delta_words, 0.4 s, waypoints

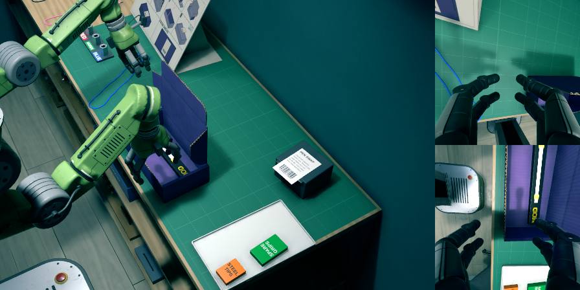R -163 1115 956, 2 99 10, 81 -8 58, 92, tips 19 -54 147, 18 54 146, -18 54 147, -18 -54 147. L -238 1097 1335, 34 93 -13, 54 -30 -79, 27, tips 19 22 146, 18 -22 146, -18 -22 147, -18 22 147. Base. Camera 2033, 0 73 68, 100 0 0

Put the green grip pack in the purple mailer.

R right 60 down 2 near 95 tipnear 4 ccw 1 tipleft 3 open 1t500500500i500500500m500500500r500500500 L right 0 tipaway 0 open 1t500501501i500500501m500500500r500500500
